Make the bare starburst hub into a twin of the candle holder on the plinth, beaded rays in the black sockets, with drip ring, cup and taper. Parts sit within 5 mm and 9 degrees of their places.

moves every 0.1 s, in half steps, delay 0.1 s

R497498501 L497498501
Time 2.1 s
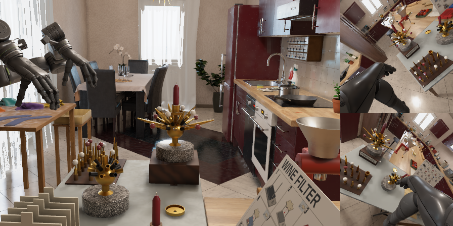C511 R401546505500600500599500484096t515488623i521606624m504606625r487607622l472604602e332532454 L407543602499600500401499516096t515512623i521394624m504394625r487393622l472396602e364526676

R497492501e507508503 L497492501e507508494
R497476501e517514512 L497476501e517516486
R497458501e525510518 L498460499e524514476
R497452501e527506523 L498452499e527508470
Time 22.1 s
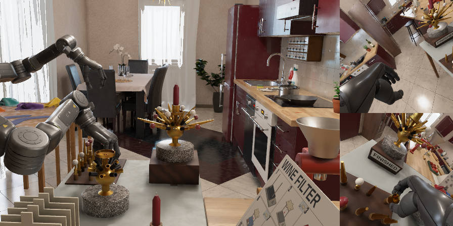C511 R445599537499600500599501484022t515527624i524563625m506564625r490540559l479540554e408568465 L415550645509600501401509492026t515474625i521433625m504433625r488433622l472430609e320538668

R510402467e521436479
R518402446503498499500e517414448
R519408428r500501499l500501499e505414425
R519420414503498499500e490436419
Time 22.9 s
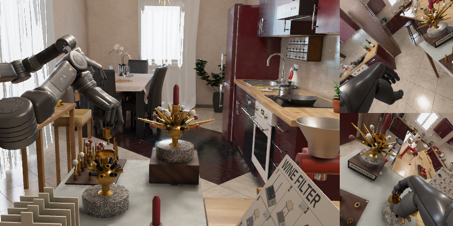C511 R451566514500600502599501486022t515527624i524563625m506564625r490542557l478541551e408545445 L415550645509600501401509492026t515474625i521433625m504433625r488433622l472430609e320538668

R507472402496502500500
R503486416
R501498435
R498512460
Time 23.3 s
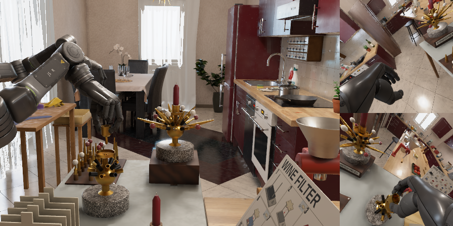C511 R453560495500600500599500485022t516527624i524563625m506564625r490542556l478541551e400543431 L415550645509600501401509492026t515474625i521433625m504433625r488433622l472430609e320538668

R499518478
R497514492
hold
R498498499
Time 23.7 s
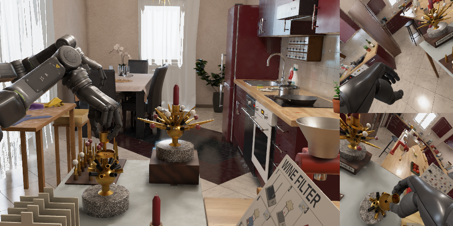C511 R453564489500600500599500485022t516527624i524563625m506564625r490542556l478541551e396544426 L415550645509600501401509492026t515474625i521433625m504433625r488433622l472430609e320538668

hold
hold
R500506500499502502500
R502514501501502503500
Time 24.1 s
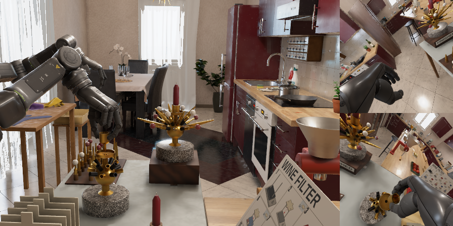C511 R453564489500600500599500485022t516527624i524563625m506564625r490542556l478541551e396544426 L415550645509600501401509492026t515474625i521433625m504433625r488433622l472430609e320538668

R502518501501500503500e497502497
R500514500e497496497
R496514498e494500493
R496516498
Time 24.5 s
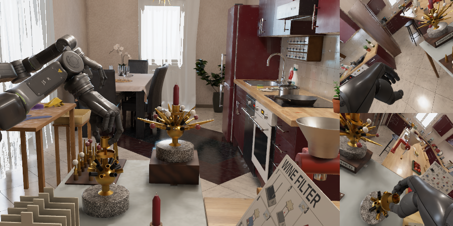C511 R454567490498600500599502484022t516527624i524563625m506563625r490542556l478541551e396544426 L415550645509600501401509492026t515474625i521433625m504433625r488433622l472430609e320538668

R496516498
R498516499
R498514499
R498512499
